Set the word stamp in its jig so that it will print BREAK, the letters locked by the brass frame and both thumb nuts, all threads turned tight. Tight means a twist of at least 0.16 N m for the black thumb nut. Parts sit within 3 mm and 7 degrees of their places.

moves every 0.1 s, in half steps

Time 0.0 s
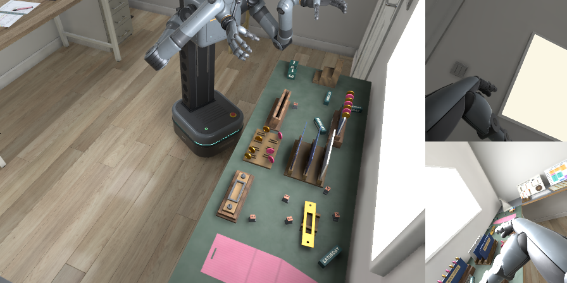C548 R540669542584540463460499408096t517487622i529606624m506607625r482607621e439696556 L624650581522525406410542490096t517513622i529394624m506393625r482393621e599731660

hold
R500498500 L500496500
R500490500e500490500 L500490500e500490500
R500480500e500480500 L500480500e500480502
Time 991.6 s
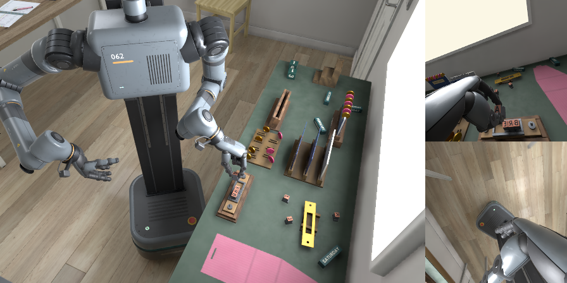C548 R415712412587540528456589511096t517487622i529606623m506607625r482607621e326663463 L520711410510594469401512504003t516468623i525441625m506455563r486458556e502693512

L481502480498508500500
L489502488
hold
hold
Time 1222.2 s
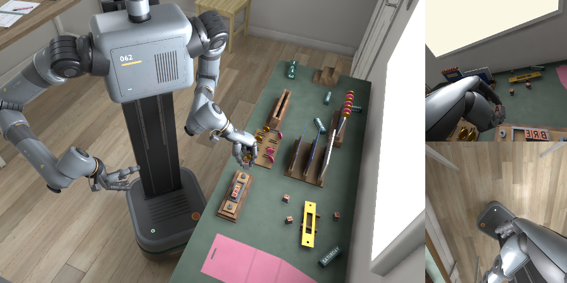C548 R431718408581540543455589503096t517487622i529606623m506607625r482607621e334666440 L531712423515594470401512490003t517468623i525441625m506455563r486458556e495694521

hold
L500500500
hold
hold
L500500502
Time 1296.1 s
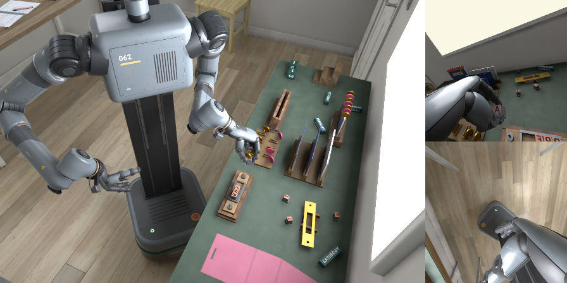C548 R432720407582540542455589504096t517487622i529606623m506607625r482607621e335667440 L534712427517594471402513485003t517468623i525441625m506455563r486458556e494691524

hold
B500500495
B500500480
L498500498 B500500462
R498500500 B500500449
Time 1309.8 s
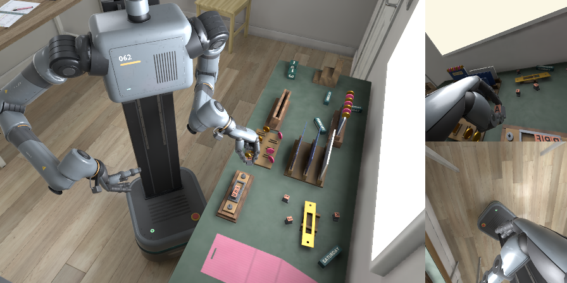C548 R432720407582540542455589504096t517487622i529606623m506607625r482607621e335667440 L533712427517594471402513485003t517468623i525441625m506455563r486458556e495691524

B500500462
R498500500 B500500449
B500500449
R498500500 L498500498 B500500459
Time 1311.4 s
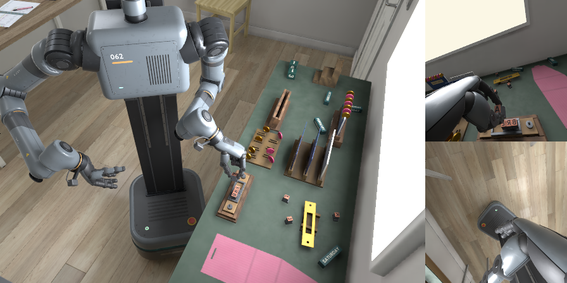C548 R419720410588540527456589512096t517487622i529606623m506607625r482607621e329668459 L519711409510594469401512506003t517468623i525441625m506455563r486458556e501693512

L489502488
hold
L500500500498500500500
hold
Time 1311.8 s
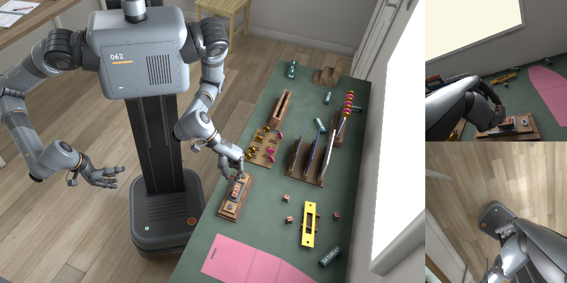C548 R419720410588540527456589512096t517487622i529606623m506607625r482607621e329668459 L518712407509594468401512508003t517468623i525441625m506455563r486458556e500693511

hold
B500500502
B500500512
B500500529
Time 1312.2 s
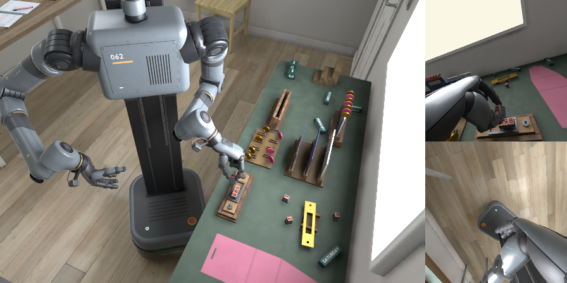C548 R421720409587540529456589511096t517487622i529606623m506607625r482607621e329668458 L519712409510594468401512506003t517468623i525441625m506455563r486458556e500693511

R502500500 B500500546
L502500502 B500500552
B500500546
B500500531
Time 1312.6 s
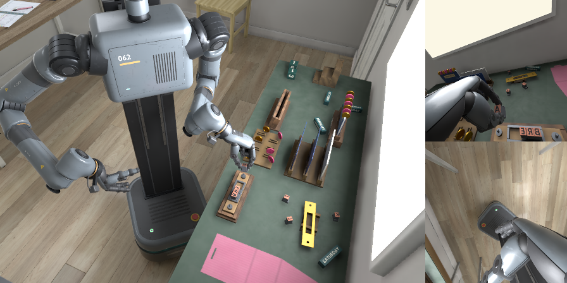C548 R432720407582540541455589504096t517487622i529606623m506607625r482607621e334668442 L530712421514594470401512491003t517468623i525441625m506455563r486458556e496693520

B500500512
L498500498
hold
hold
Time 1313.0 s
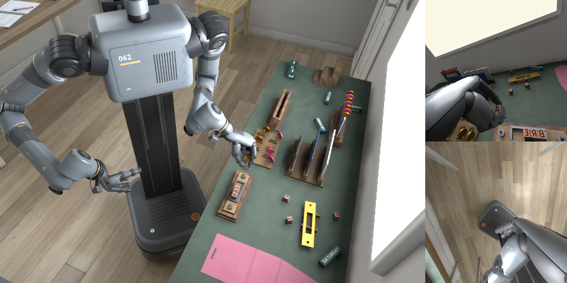C548 R433720407582540542455589504096t517487622i529606623m506607625r482607621e335668440 L530712422514594470401512490003t517468623i525441625m506455563r486458556e495693521

hold
hold
hold
L506498509502496500500
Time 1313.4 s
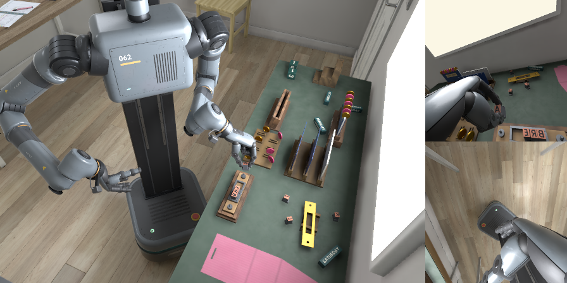C548 R433720407582540542455589504096t517487622i529606623m506607625r482607621e335668440 L530712422514594470401512490003t517468623i525441625m506455563r486458556e495693521

L513496520502494500500
L516500525500492500500
L516502525500492498500
L509502514
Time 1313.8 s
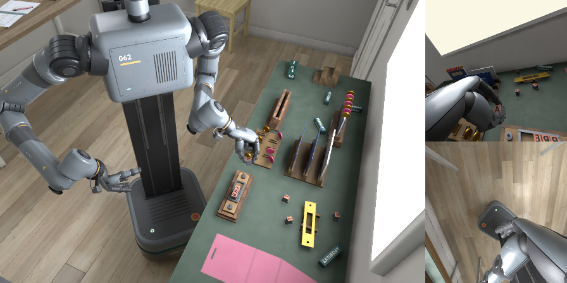C548 R433720407582540542455589504096t517487622i529606623m506607625r482607621e335668440 L534712427517594471402513485003t517468623i525441625m506455563r486458556e494691524

hold
L500500500
hold
B500500499
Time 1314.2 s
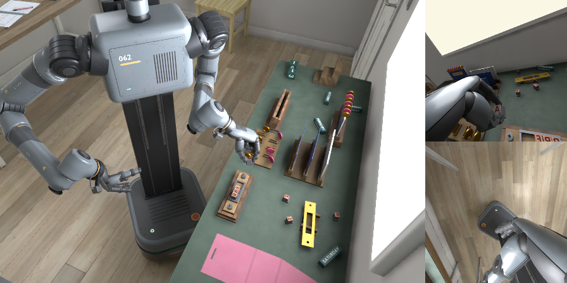C548 R433720407582540542455589504096t517487622i529606623m506607625r482607621e335668440 L534712427517594471402513485003t517468623i525441625m506455563r486458556e494691524

B500500489
B500500471
R498500500 L498500498 B500500454
B500500447
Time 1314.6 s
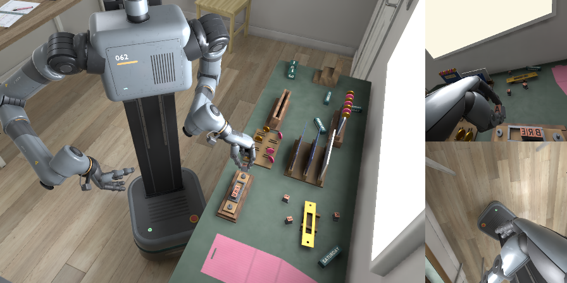C548 R425720408585540534455589508096t517487622i529606623m506607625r482607621e332668448 L528712418514594470401513494003t517468623i525441625m506455563r486458556e497691520

B500500453
B500500467
B500500487
R504500499 L504500501
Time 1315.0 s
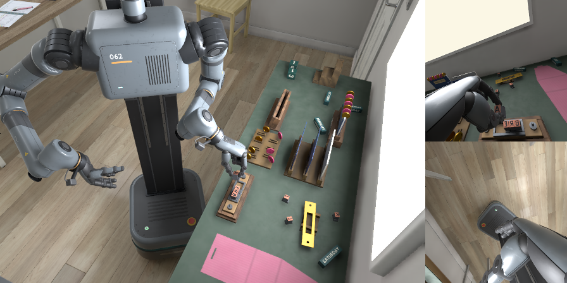C548 R419720410588540526456589512096t517487622i529606623m506607625r482607621e329667460 L521712411512594469401513503003t517468623i525441625m506455563r486458556e500691514

hold
hold
hold
hold
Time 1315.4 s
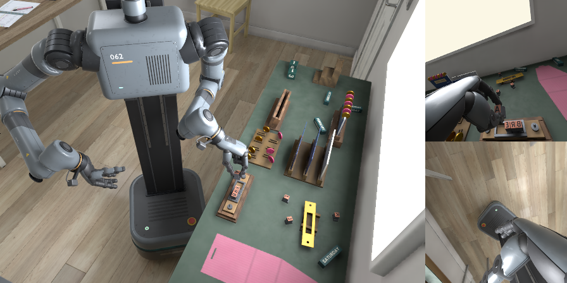C548 R419720410588540527456589512096t517487622i529606623m506607625r482607621e329668459 L522712412512594469401513502003t517468623i525441625m506455563r486458556e500691514

hold
L492498492500504502500e508504490
L484496483500506502500e516510480
L483500479500508500500e514508478
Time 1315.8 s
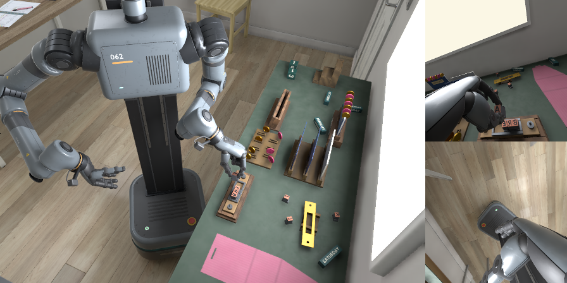C548 R419720410588540527456589512096t517487622i529606623m506607625r482607621e329668459 L520711410510594469401512505003t517468623i525441625m506455563r486458556e502692512

L483504479500508500500e505506485
L487502489e500504492
L495500497
hold
hold
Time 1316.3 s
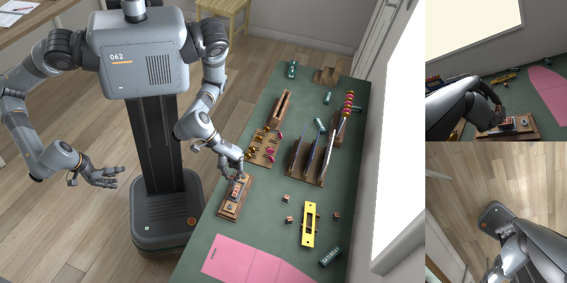C548 R419720410588540527456589512096t517487622i529606623m506607625r482607621e329668459 L518712407509594468401512508003t517468623i525441625m506455563r486458556e502693510

B500500502
B500500511
B500500529
R502500500 L502500502 B500500546
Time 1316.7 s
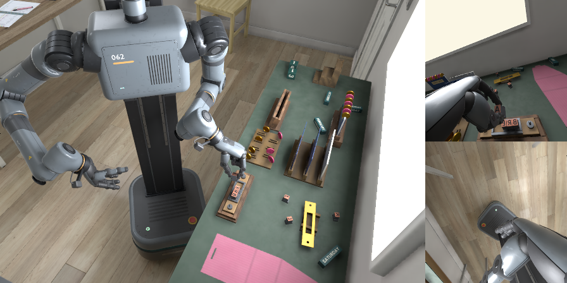C548 R423720409586540531456589509096t517487622i529606623m506607625r482607621e330668455 L522712412511594469401512503003t517468623i525441625m506455563r486458556e502693512

B500500553
B500500547
B500500533
B500500513
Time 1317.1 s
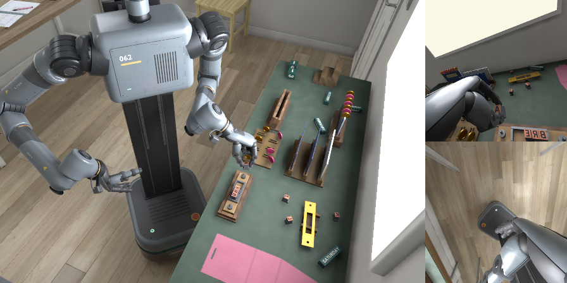C548 R434720407581540542455589504096t517487622i529606623m506607625r482607621e335668440 L531712423515594470401512490003t517468623i525441625m506455563r486458556e497693521

R496500501 L496498499
hold
hold
hold
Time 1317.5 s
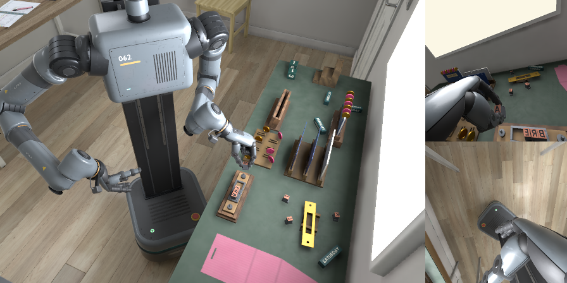C548 R433720407582540542455589504096t517487622i529606623m506607625r482607621e335668440 L530712422515594470401512491003t517468623i525441625m506455563r486458556e497693520

hold
hold
L500500500
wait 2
L507498511500496500500
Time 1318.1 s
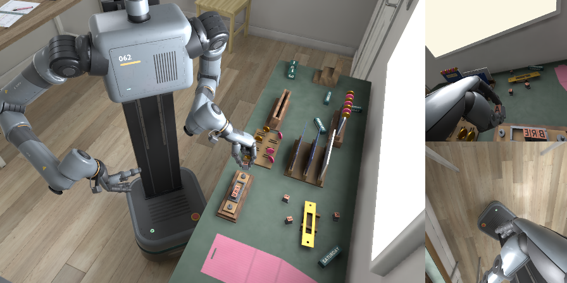C548 R433720407582540542455589504096t517487622i529606623m506607625r482607621e335668440 L530712422515594470401512490003t517468623i525441625m506455563r486458556e497693520

L513496520500494500500
L516500525500492500500
L516502523500492500500
L509502514
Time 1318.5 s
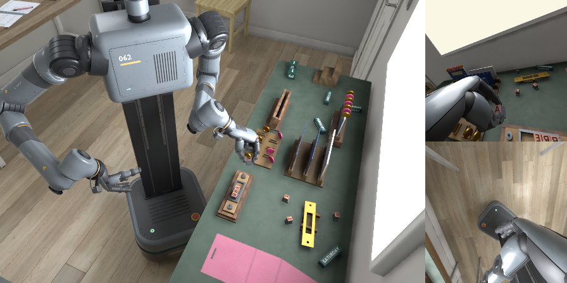C548 R433720407582540542455589504096t517487622i529606623m506607625r482607621e335668440 L534712427516594471402512485003t517468623i525441625m506455563r486458556e496692524

hold
hold
hold
B500500494
B500500480
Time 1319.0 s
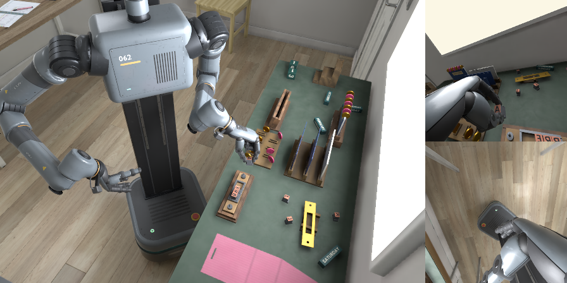C548 R432720407582540541455589504096t517487622i529606623m506607625r482607621e335668440 L533712427516594471402512485003t517468623i525441625m506455563r486458556e496691524

B500500462
R498500500 L498500498 B500500450
L498500498500500498500 B500500449
R498500500 B500500459
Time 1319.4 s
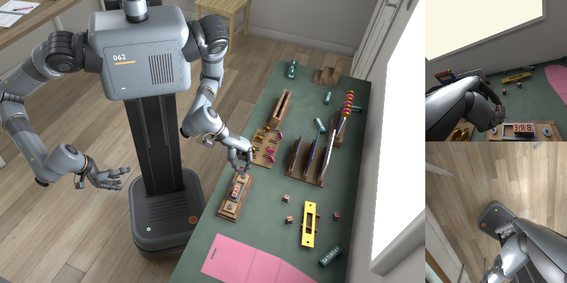C548 R422720409587540530456589510096t517487622i529606623m506607625r482607621e330668455 L525712415513594469401513498003t517468623i525441625m506455563r486458556e501691516

B500500478
hold
R504500499 L502500502
hold
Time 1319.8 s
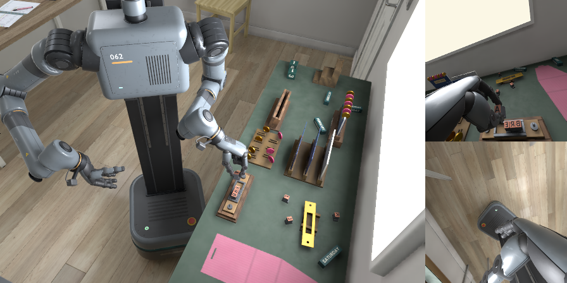C548 R419720410588540527456589512096t517487622i529606623m506607625r482607621e329668460 L522712412512594469401513502003t517468623i525441625m506455563r486458556e502691514

hold
hold
hold
hold
